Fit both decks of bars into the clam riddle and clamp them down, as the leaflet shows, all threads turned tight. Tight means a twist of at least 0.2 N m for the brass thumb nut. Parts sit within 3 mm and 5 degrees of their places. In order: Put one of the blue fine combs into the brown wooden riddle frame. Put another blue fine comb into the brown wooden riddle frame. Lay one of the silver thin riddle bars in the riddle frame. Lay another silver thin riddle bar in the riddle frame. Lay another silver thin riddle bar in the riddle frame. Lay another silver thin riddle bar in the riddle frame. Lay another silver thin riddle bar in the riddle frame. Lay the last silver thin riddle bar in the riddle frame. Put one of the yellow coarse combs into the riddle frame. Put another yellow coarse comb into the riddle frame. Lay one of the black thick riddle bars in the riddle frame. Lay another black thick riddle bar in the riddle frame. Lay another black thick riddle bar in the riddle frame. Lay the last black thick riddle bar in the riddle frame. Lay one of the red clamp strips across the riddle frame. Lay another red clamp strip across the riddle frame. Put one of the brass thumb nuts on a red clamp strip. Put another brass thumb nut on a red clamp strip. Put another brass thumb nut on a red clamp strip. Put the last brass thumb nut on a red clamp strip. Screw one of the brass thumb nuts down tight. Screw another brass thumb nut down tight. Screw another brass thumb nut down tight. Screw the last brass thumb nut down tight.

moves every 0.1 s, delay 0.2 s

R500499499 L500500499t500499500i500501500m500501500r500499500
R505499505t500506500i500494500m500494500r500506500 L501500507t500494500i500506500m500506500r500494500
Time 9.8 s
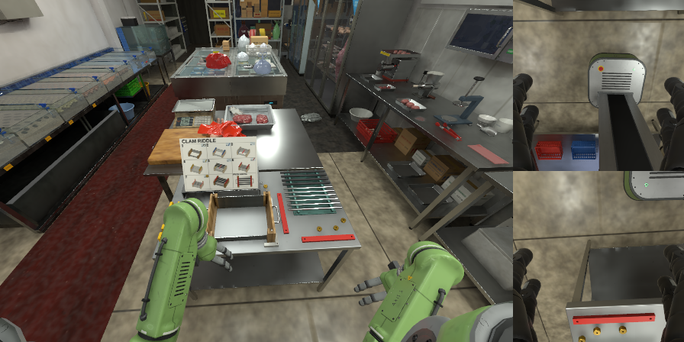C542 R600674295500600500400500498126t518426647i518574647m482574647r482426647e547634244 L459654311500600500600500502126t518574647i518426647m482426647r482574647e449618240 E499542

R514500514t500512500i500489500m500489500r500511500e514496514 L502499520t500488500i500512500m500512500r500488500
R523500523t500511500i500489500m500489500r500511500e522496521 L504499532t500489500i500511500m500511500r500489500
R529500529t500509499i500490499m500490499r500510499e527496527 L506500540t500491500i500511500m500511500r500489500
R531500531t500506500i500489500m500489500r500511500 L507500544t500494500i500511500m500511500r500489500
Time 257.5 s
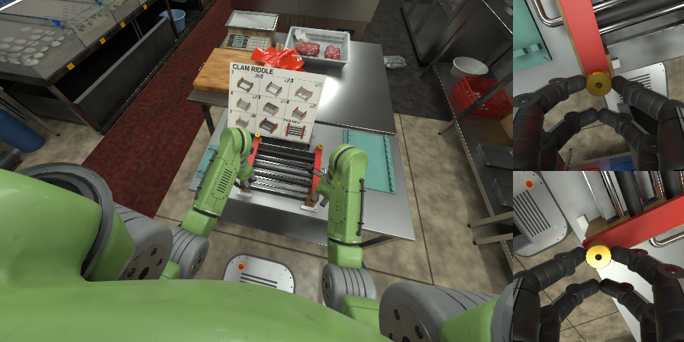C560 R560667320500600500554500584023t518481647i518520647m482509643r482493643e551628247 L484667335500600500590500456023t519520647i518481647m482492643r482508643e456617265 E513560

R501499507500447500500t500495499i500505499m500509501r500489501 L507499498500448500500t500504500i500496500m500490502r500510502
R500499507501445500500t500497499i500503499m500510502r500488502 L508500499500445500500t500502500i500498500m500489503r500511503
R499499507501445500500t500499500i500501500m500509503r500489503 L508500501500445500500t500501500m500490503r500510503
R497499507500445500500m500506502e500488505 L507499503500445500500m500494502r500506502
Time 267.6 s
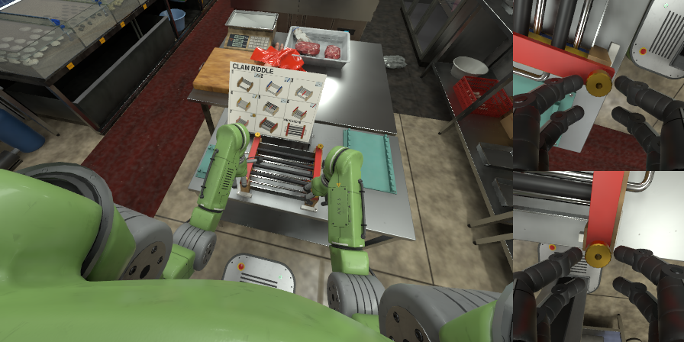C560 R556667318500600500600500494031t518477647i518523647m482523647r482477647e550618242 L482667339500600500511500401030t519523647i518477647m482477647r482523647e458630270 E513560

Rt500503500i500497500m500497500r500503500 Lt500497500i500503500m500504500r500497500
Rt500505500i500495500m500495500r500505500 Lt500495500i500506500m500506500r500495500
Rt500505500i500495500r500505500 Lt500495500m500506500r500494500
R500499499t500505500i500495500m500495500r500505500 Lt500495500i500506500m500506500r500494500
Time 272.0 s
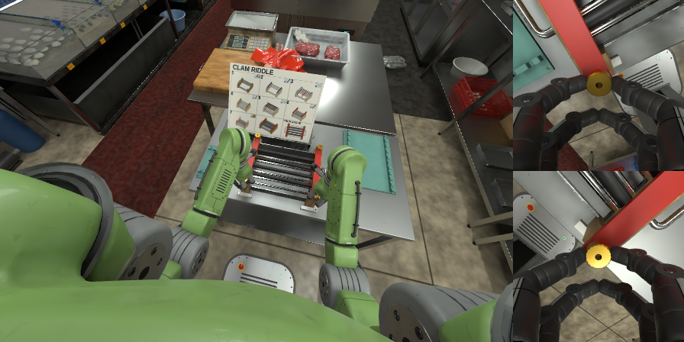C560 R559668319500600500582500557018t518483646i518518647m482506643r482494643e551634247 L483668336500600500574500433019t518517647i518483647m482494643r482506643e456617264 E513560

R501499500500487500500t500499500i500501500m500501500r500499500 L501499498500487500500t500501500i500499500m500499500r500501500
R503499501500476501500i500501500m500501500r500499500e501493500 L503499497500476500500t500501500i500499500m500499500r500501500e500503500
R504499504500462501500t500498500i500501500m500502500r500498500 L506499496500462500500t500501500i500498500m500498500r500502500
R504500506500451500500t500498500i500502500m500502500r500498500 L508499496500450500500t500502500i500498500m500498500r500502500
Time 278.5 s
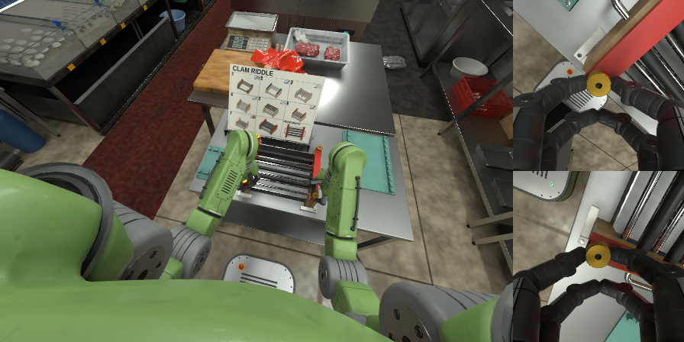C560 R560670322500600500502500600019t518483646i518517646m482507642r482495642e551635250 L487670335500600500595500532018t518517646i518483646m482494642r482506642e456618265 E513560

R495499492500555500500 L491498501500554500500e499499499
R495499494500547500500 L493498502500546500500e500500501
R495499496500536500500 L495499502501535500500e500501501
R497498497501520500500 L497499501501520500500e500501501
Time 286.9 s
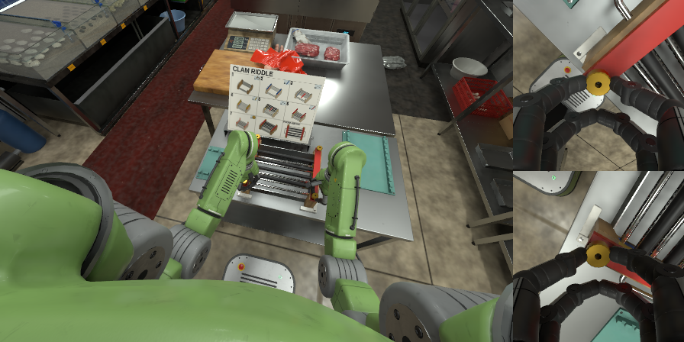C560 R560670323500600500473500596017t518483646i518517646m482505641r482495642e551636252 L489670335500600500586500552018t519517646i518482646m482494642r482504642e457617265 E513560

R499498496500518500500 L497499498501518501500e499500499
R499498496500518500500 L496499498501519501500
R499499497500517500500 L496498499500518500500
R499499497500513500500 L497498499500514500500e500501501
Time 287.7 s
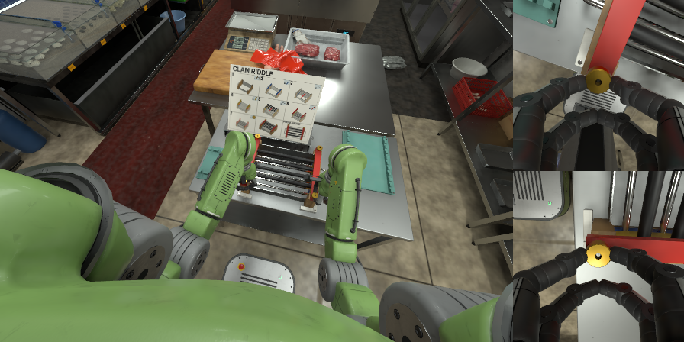C560 R561670322500600500519500598018t518484646i518517646m482505641r482495642e552636251 L487670334500600500600500508017t518516646i518483646m482494642r482504642e456617264 E513560

R500499498500507500500 L499498501501507500500
R499499498500511500500 L498498501501512500500
R499499497500515500500 L497499502501516500500
R500499497500513500500 L498499502501513500500e500501501
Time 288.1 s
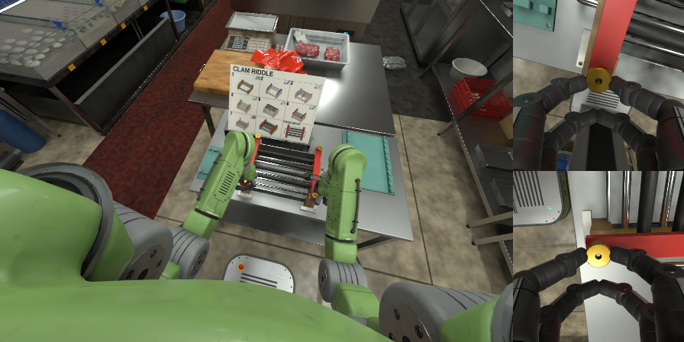C560 R560670321500600500527500596018t518483646i518517646m482505641r482495642e552636250 L486670334500600499600500499017t518516646i518483646m482494642r482504642e456616264 E513560

R500499498500509500500i499462478 L499498501500509500500
R500499498500507500500i499462478 L499499500500507500500
R500499498500507501500i499462478 L499499500501506500500e500503500
R500499498500507501500i498462478 L499499500501506500500
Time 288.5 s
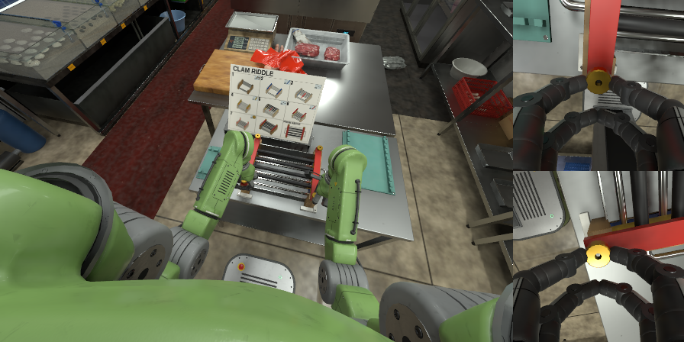C560 R560670321500600500543500591018t517483646i518517646m482505641r482495642e551635249 L485670335500600499598500481017t519516646i518483646m482494642r482504642e456616264 E513560

R500499498500507500500i498462478 L499499500500506500500
R500499498500507500500i498462478 L499499500500506500500
R500499498500507500500i498462478 L499499500500506500500
R500499498500507500500i498462478 L499499499500506500500
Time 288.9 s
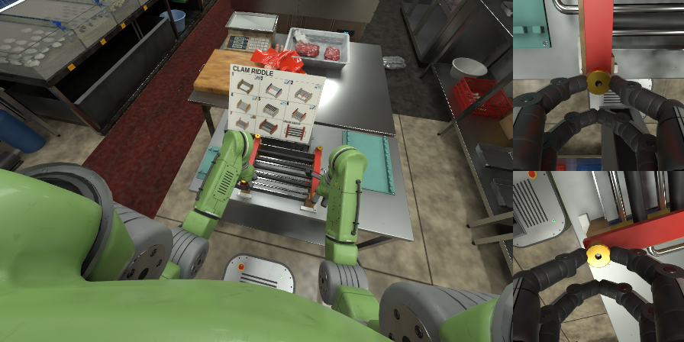C560 R560670320500600500551500586018t517483646i518517646m482505641r482495642e551635249 L485670335500600500596500471017t519516646i518483646m482494642r482504642e456616264 E513560

R500499498500507500500t502526487i498462478 L499499499500507500500
R500499498500507500500i498462478 L499499500500507500500i501537478
R500499498500507500500i498462478 L499499500500506500500
R500499498500507500500i498462478 L499499499501506500500
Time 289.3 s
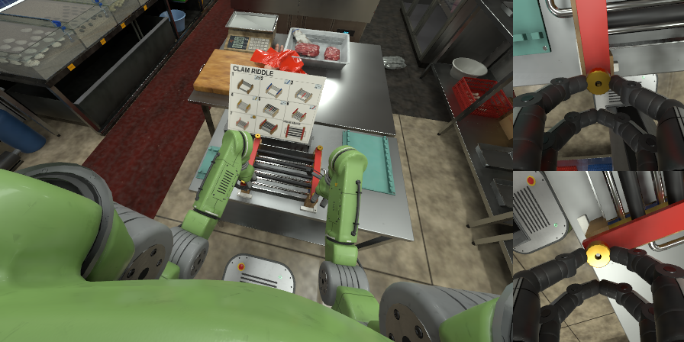C560 R560670320500600500558500581018t517483646i518517646m482505641r482495642e551635249 L485670335500600500593500464017t519516646i518483646m482494642r482504642e456616264 E513560

R499499498500507500500i497462478 L499499499501507500500
R500499499500498500500i497462478 L500499499500498500500i501537478
Ri497462478 Li501537478
Ri497462478 Li502537478
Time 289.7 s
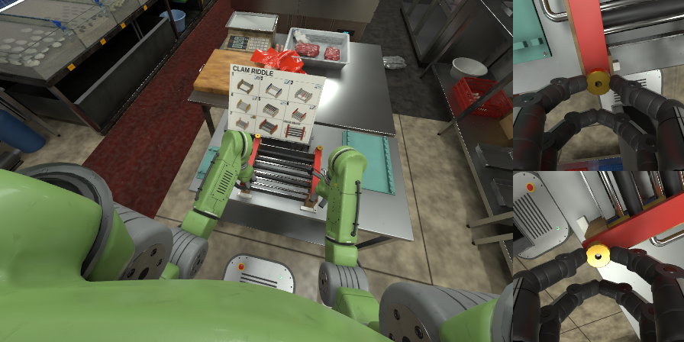C560 R560670320500600500562500579018t517483646i518517646m482505641r482495642e551635248 L484670335499600500591500460017t520516646i518483646m482494642r482504642e456616264 E513560

Ri497462478 Li502537478
Ri497462478 Li502537478
R500499499500503500500i497462478 L500499499500503500500i502537478
R500499498500507500500i497462478 L499499499500508500500i502537478e500502501
R499499498501509500500i497462478 L498499500500512500500i502537478
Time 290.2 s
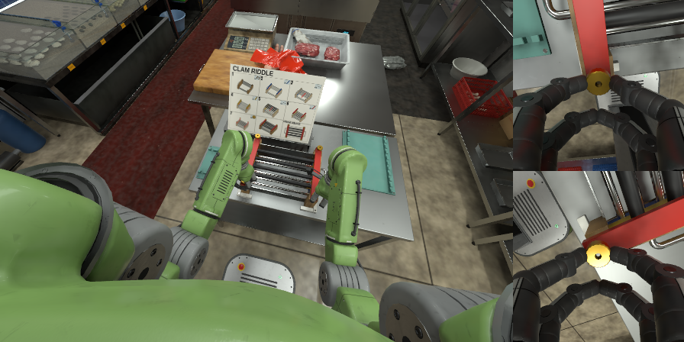C560 R560670320500600500561501579018t518483646i518517646m482505641r482495642e551635248 L484670335499600500592500460017t519516646i518483646m482494642r482504642e456616264 E513560

R500500498501509500500i497462478 L498499500500513499500i502537478
R500500498500507500500i497462478e500498499 L499500500500512499500i502537478
Ri496462478 L499500500501510500500i502538478e500502500
Ri496462478 L499500499501508500500i503538478
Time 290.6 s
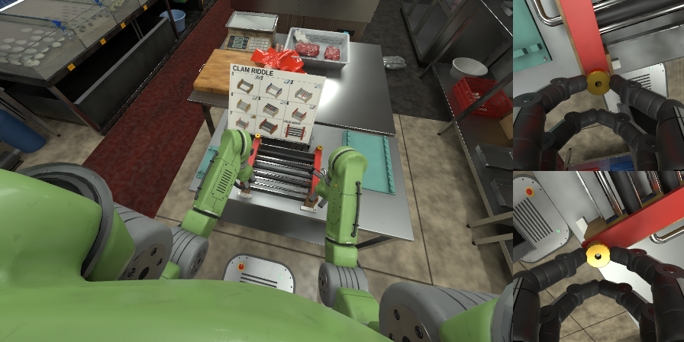C560 R559670319500600500568500573018t517483646i518517646m482505641r482495642e551635248 L484670335500600499585500447017t520516646i518483646m482494642r482504642e456616264 E513560

Ri496462478 L500499499i503537478
Ri496462478 Li503538478
Ri496462478 Li503538478
Ri496462478 Li503538478
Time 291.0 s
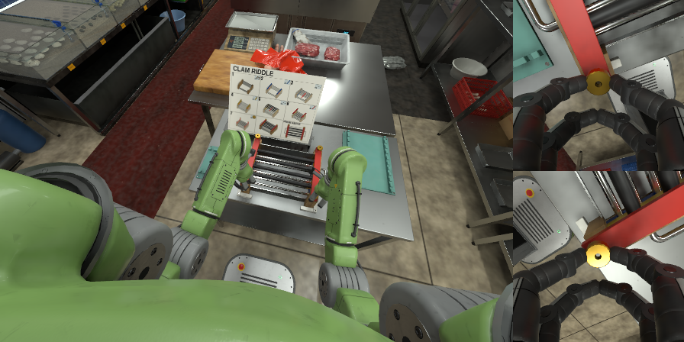C560 R560670319500600500569500572018t517483646i518517646m482505641r482495642e551635248 L484670336500600500580500441018t520516646i518483646m482494642r482504642e456617264 E513560

Ri496462478 Li503538478
Ri496462478 Li503538478
Ri496462478 L501499499i504538478
Ri496462478 Li504538478
Ri495462478 Lt498475488i504538478
Ri495462478 Li504538478
Ri495462477 Li504538478
Rt501521491i497468484m500481490r500518490 Lt498479490i503532483m500519489r500482489
Rt501508497i498487496m500492497r500507497 Lt499492497i502513495m500508496r500493496
Rt500499500i500500501m500501500r500499500 Lt500501500i500500501m500500501r500500501
Ri500501500 Lt500501500i500499500m500499500r500501500
Rt500499499i500501499m500501499r500499499 Lt500502500i500499500m500499500r500501500
Rt500498500i500501499m500502500r500499500 Lt500502500i500499499m500498499r500501499
Rt501495500i500504499m500506501r500494501 Lt500505500i500497499m500494500r500506500
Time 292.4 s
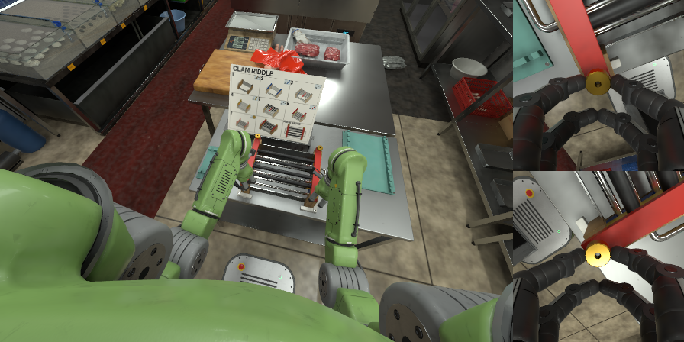C560 R560670319500600500570500572022t517481646i518519647m482507642r482493642e551635248 L484670336500600500580500440022t520518646i518480647m482492643r482506643e456616264 E513560

Rt501494501i500505500m500511503r500488503 Lt499504500i500496499m500489502r500512502
Rt501497500i500503500m500512503r500487503 Lm500489503r500513503
Rm500509503r500490503 Lt499501500i500499500m500491503r500511503
R500498499m500506502r500494502 L500499499m500494502r500507502
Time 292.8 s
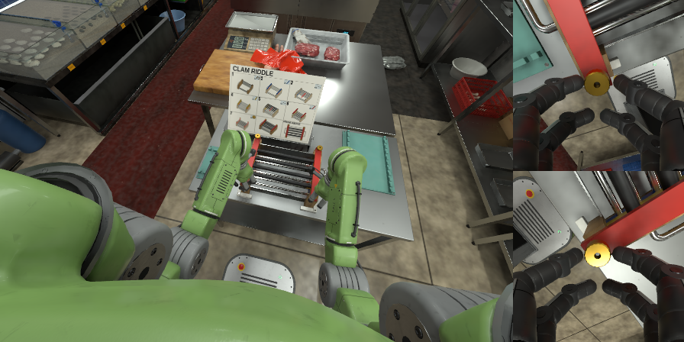C560 R560670319500600500570500571031t518476646i518523646m482513643r482488643e551635248 L484670336500600500580500440030t520523646i518477646m482487643r482512643e456616264 E513560

R500489499r500496501 L500490499
R500479500500497500500e500493501 L500480500500498500500m500498501r500502501e502498504
R501480504500485500500m500501500 L501481504500487500500
R502487509499471500500 L502487510500473500500
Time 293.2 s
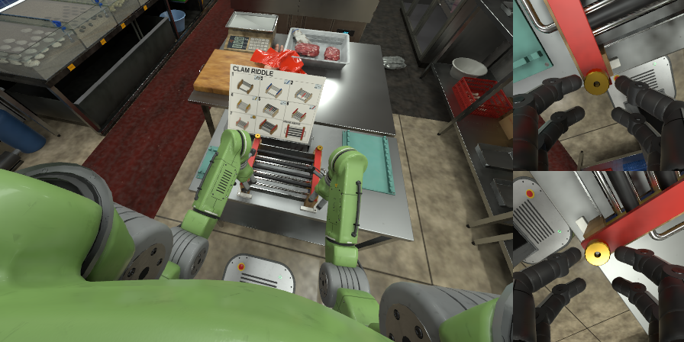C560 R559668319500600500570500571032t518476646i518524646m482522646r482478646e551634248 L484668336500600500580500440032t519523646i518476646m482477646r482523646e456616264 E513560

R503494514500459500500m500501500 L503494516499462500500
R503497518500452500500 L503497519499455500500
R503497519500450500500 L504498520500452500500
R503497517501450500500 L504498519501451500500
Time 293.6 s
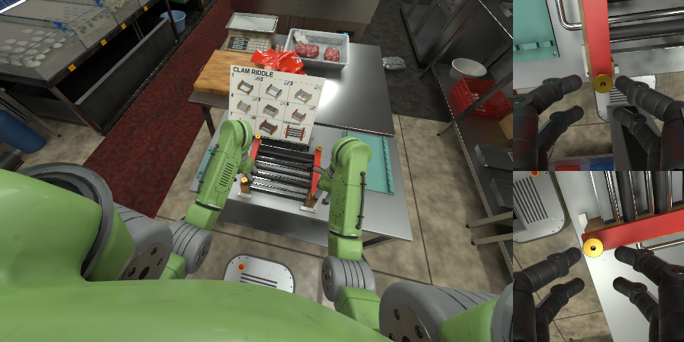C560 R561663324500600500528500596032t518476646i518524646m482523646r482476646e552627254 L485663341500600499598500480032t519523646i518476646m482476647r482524646e459618273 E513560

R503497516501450500500 L503497518501452500500
R502497516501450500500 L503497518501452500500
R502497517501449500500 L504497519500451500500
R503499517500449500500 L504498520500451500500
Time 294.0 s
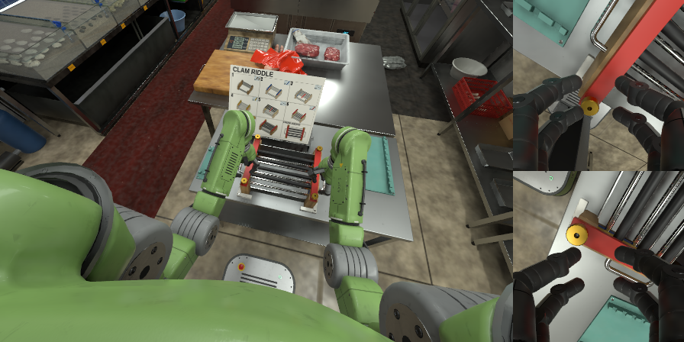C560 R562663331500600499463500593032t518476646i518524646m482524646r482476646e552623258 L486663348500600500590500543032t519523646i518476646m482476647r482524646e461620278 E513560

R504499518500450500500 L503498520501452500500
R503499518501450500500 L503498520501452500500
R503498517501450500500 L504498519501452500500
R503498516501450500500 L504499518500451500500
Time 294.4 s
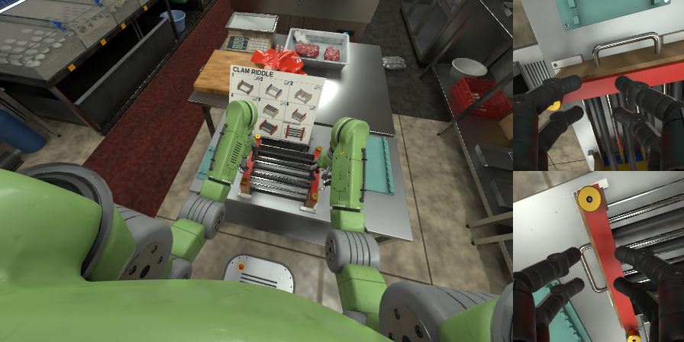C560 R563662339500600499409500542032t518476646i518524646m482524646r482476646e554618265 L488662358500600500539500592032t519523646i518476646m482476647r482524646e464622288 E513560

R503498516501450500500 L503499518500452500500
R502499517501450500500 L503498519501452500500
R503499517501449500500 L503498520501451500500
R503499517500450500500 L504499519501452500500
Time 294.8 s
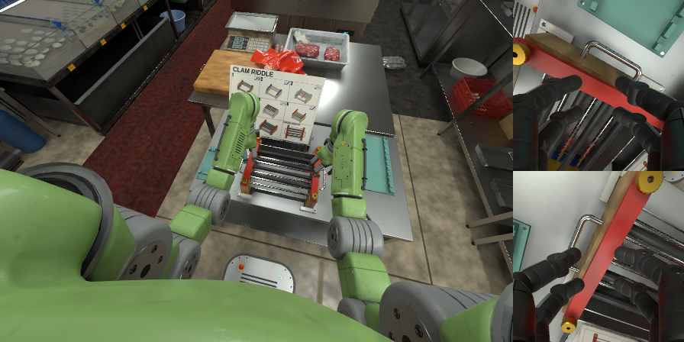C560 R565662347500600499405500468032t518476646i518524646m482524646r482476646e554613272 L489662366500600499467501594032t519523646i518476646m482476647r482524646e466623297 E513560

R503499517500450500500 L504499519501452500500
R502499517501450500500 L504499519501452500500
R503499516501449500500 L503499519501451499500
R503499516501449500500e503479516 L503500518500451499500
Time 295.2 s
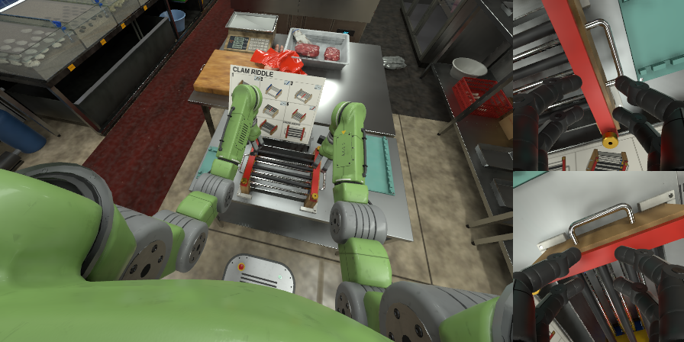C560 R566662355500600499453499411032t518476646i518524646m482524646r482476646e556608279 L491662375499600500413500549032t519523646i518476646m482476647r482524646e469623305 E513560

R503500517501449500500e503483517 L503501518500451500500e502496512
R503500517501450500500e503493518 L503501519501451500500e504488516
R503501517501450500500 L504501519501452500500
R503501517501450500500 L504500519501452500500
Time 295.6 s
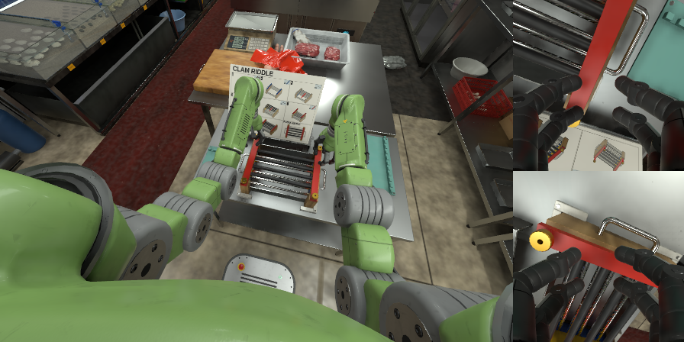C560 R567661363500600499528499404032t518476646i518524646m482524646r482476646e557600286 L493662384500600499403500477032t519524646i518476646m482476647r482524646e471619313 E513560

R503502515501452500500 L503501518501453500500
R503501515501455500500 L502500517501456499500
R502501511501464500500 L502500512501466499500
R501500507501475500500e502514509 L501500507501477500500e501493505
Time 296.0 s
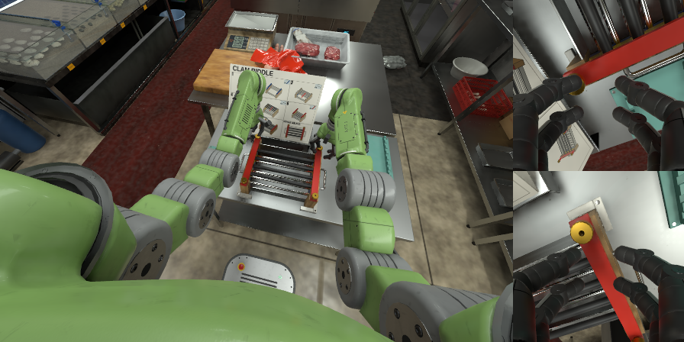C560 R568662370500600499586500449032t518476646i518524646m482524646r482476646e558595294 L494663392499600499442499419032t519524646i518476646m482476647r482524646e472613320 E513560

R501499502501487500500 L500499503501488500500
R500499499
hold
L500499498500500500500
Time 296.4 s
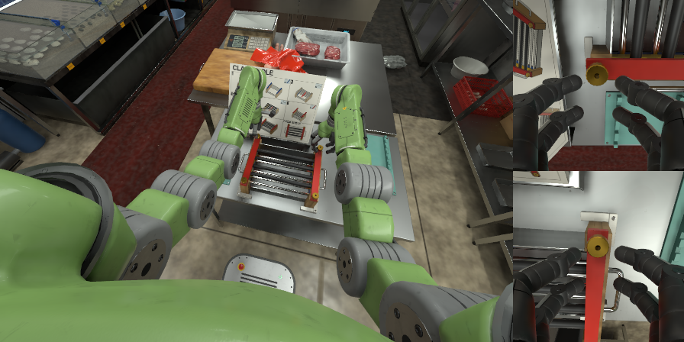C560 R569662374500600500599500486032t518476646i518524646m482524646r482476646e558597297 L495662397500600500475500403032t519524646i518476646m482476647r482524646e473609323 E513560

R499500498500500500500 L500499498
R500501499t500501500e501503503 L500500498i500501500e501504502
R500506499t500503499i500495499m500496499r500505499e501505504 L500505499
R499511498t500501500i500499500m500500501r500501500e500506504 L501511500e501502503
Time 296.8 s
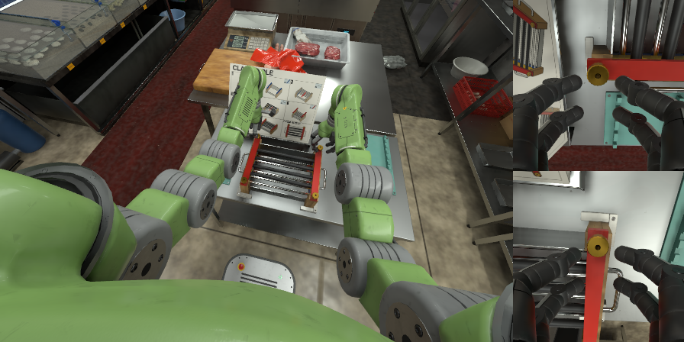C560 R569662374500600500599500486032t518476646i518524646m482524646r482476646e558597297 L495662397500600500476500403032t519524646i518476646m482476647r482524646e473609323 E513560

R499513499t500502500i500496499m500496499r500504499 L500513500e500497501
R500513498500500500500t500499501i500502501m500501501r500498501 L500512498
R500508498 L499508497
hold
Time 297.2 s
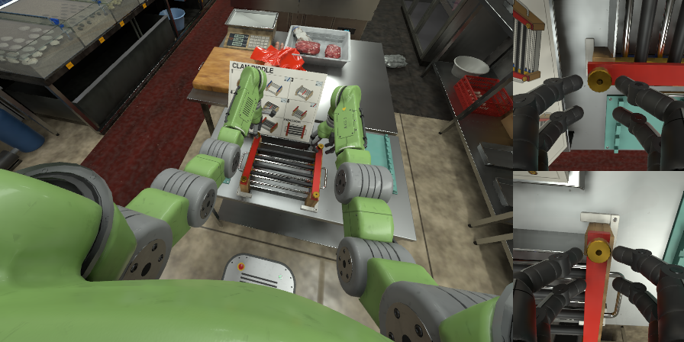C560 R569665374500600500599500486027t518478646i518521646m482521646r482479646e558598297 L496665397500600500476499403031t519524646i518476646m482476647r482524646e473609323 E513560

Rm500501500 L500499499
hold
Rt500502500i500497500m500497500r500503500 Lt500498500i500502500m500502500r500498500
Rt500505500i500495500m500495500r500505500 Lt500496500i500504500m500505500r500495500
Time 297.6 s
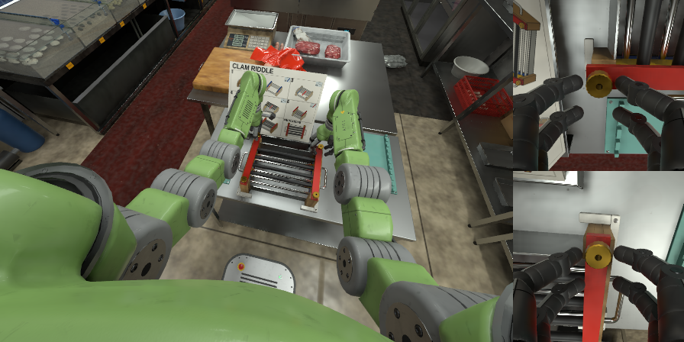C560 R569667374500600500599500486030t518477647i518523647m482523647r482477647e558598298 L496667397500600500476500403031t519524646i518477646m482476647r482524646e473609323 E513560

Rt500505500i500494500m500495500r500505500 Lt500496500i500504500m500505500
Rt500505500i500494500m500494500r500506500 Lt500496500i500504500m500505500r500495500
Rt500503499i500495498m500495498r500505498 Lt500501500i500504500m500505500r500495500
Rt500513494i500480491m500482492r500518492 Li500504500m500504500
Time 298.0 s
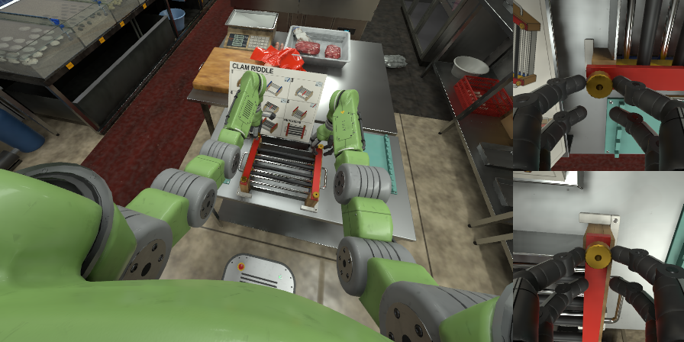C560 R569667374500600500599500486022t518481647i518519647m482518647r482482647e558598298 L496667397500600500476500403024t519520647i518480646m482481647r482519646e473609323 E513560

Rt500522490i500469484m500472485r500528485 Lt500495498i500506498m500506498r500495498
Rt500522489i500468483m500475486r500525486 L499499498t500484495i500519492m500518492r500482492
R499498498500502500500t500522490i500468484m500481490r500519490 L499499498500502500500t500479492i500526487m500524487r500476488
R498498499500513500500i500469484m500483491r500517491 L500498500500513500500i500527487
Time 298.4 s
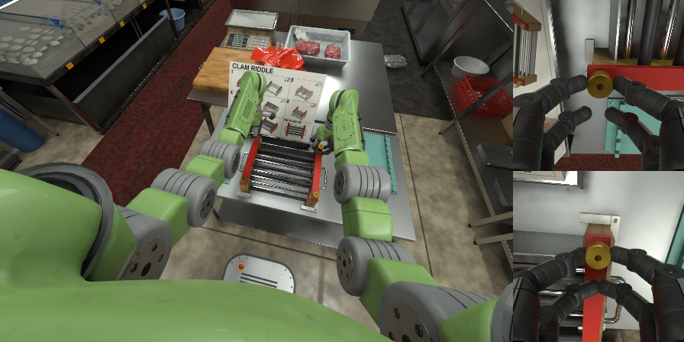C560 R569667374500600500599500486018t518483646i518517646m482505641r482495641e558599297 L496667397500600500476500403021t519520646i518483646m482487645r482513645e473609323 E513560

R496498500500526500500t500521491i500470486m500483492r500517492 L501498502500527500500t500480492i500528487m500516492r500484492
R494498501500540500500t500520491i500471486m500484492r500516492 L503498504501542500500t499485494i500521491m500509496r500491496
R493498503501550500500t501519492i500472487m500485493r500515493 L504498505501552500500t499488496i500517493m500505498r500495498
R494498504501554499500t501518493i500473488m500486493r500514493 L506498504500556500500t499487495i500520492m500508497r500492497
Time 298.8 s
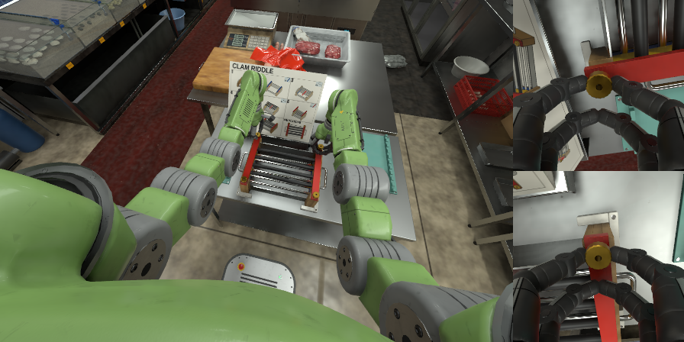C560 R568667375500600499592500460018t518483646i518517646m482505642r482495642e558599298 L496667398500600500449499414018t519518646i518483646m482495642r482505642e474608324 E513560

R495498505500556500500t500517493i500474488m500487493r500513493 L507498503500557500500t500484494i500522491m500511495r500490495
R496498507500556500500t500517493i500476489m500489494r500512494 L508498501500557499500t500483493i500524490m500513494r500488494
R498498507500555500500t500516493i500477490m500490495r500510495 L508498499500557499500t500482493i500525489m500514493r500486493
R500498507501555500500t500515494i500478491m500491496r500509496 L508498497501558500500t500481492i500527487m500515492r500485492
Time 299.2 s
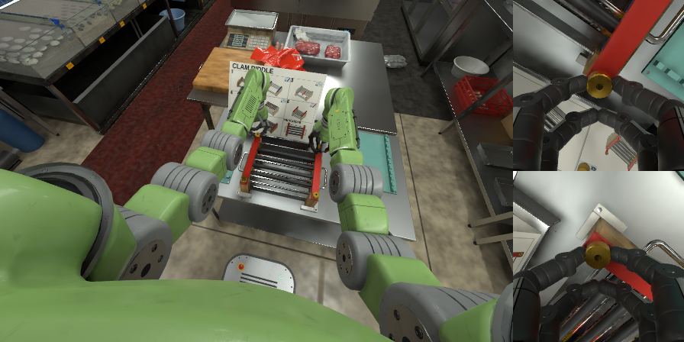C560 R566667377500600500534500406018t518483646i518517646m482505642r482495642e557602300 L499667400500600500402500480019t519518646i518483646m482495643r482506642e475603326 E513560

R501498507501556500500t500514494i500479491m500492496r500508496 L508498495501558500500i500525488m500514493r500486493
R503498506500556499500 L507498494500558500500t499483493i500524489m500513494r500487494
R505498505500555500500t500513495i500480492r500507497 L506498492500558500500
R506498504500555500500m500493497 L504498491500557500500t499485493i500523490m500511494r500489494
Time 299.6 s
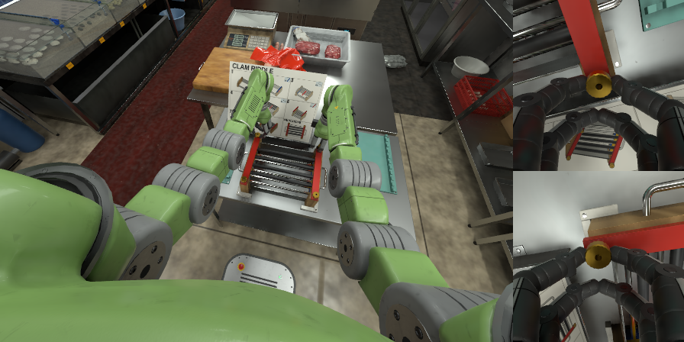C560 R566667381500600500453500412018t518483646i518517646m482506643r482494643e557602303 L503667400500600500421500562018t519517646i518483646m482495643r482506642e477602326 E513560

R507498503500555500500 L503498490500557500500t500485494i500522491m500510495r500490495
R508498501500556500500i500481493 L501498490500557500500t500486494i500521491
R508498499500556500500 L499498489500557500500m500509495r500491495
R508498497500555499500t500512495i500482493m500494497r500506497 L497498490500558500500e498507493
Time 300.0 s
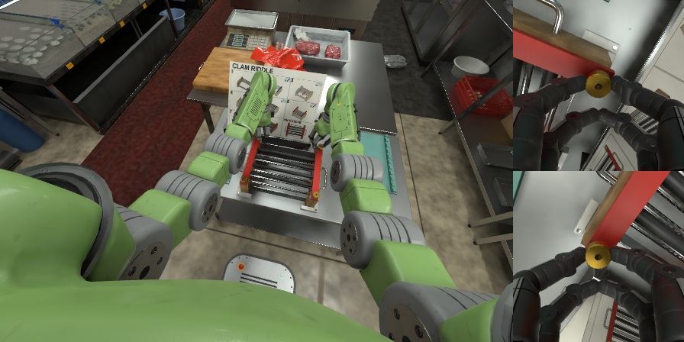C560 R569667383499600500403499475019t518483646i518517647m482506643r482494643e559601306 L504667396500600500496500600019t519517646i518482646m482495643r482506643e478603324 E513560

R507498495500555499500 L495498491500558500500t499487495r500491496
R506498494501555500500m500495497r500505497 L494498492500557500500
R506498492500555500500i500483493 L493498493500557500500t500486494i500523490m500510495r500490495
R505498491500555500500 L492498495500558500500
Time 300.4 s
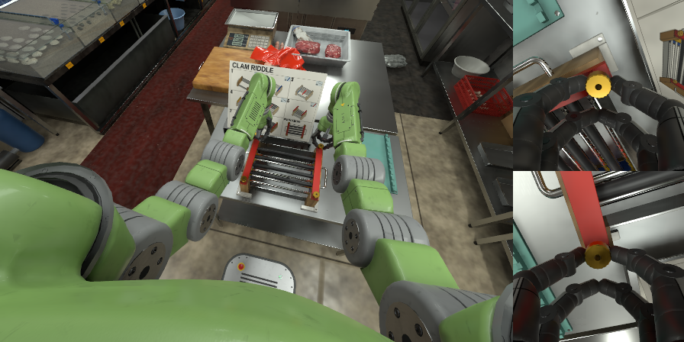C560 R572666383500600500417500555019t518482647i518517647m482506643r482494643e560602306 L503666393500600500573500568019t519517646i518482646m482495643r482506643e477606320 E513560

R503498490500556500500t501514495i500481492m500493497r500507497 L491498497500558500500
R501498490500556500500t501515494i500480491m500492496r500508496 L491498498500558500500
R499498490500554500500 L491498500500556500500
R498498491500547500500i500481492 L492498501500549500500
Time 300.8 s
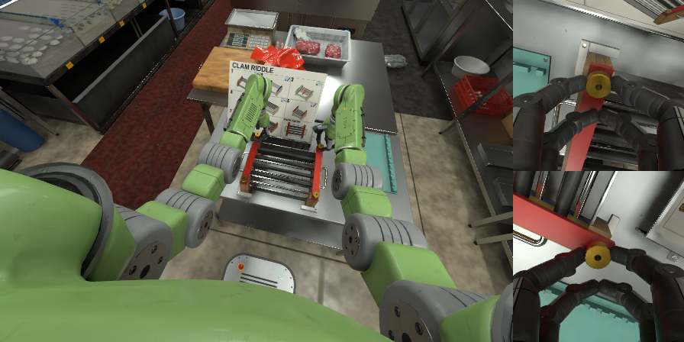C560 R574666379500600500485500599019t518482647i518517647m482506642r482494642e561607303 L499666391500600500599500489019t519517646i518482646m482495643r482506643e475606318 E513560

R497498493500537500500t500514494m500492497r500508497 L494498502500539500500
R498498495500521500500 L497498501500522500500
R499498497500508500500 L499498499500508500500
Lt499490496i500516493m500504498r500496498
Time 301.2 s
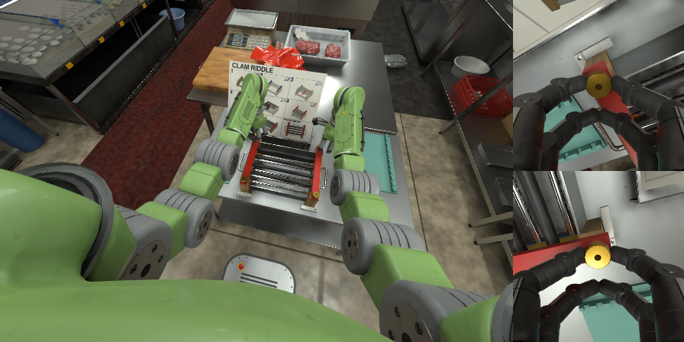C560 R574666377501600500548500588018t519483646i518517647m482506643r482494643e560611300 L497666393500600499570500429019t519517646i518483646m482495643r482506643e473603319 E513560

Lt499494498i500511496m500499501r500501501
Rt500513495m500493497r500507497
Lt500493498
R499497498i500482493m500494497r500506497 L499498498t500491497i500514495m500503498r500497498
